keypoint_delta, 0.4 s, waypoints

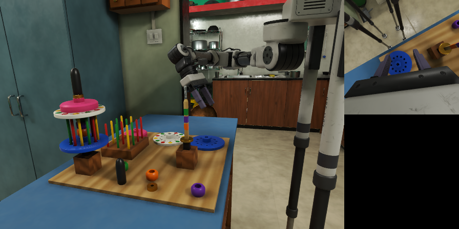R 125 175 825, 45 83 -33, -58 -1 -82, 60. Base. Camera 1172, -1 25 97, 100 4 0

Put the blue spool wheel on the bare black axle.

R491632571528468458514468469 B500500500
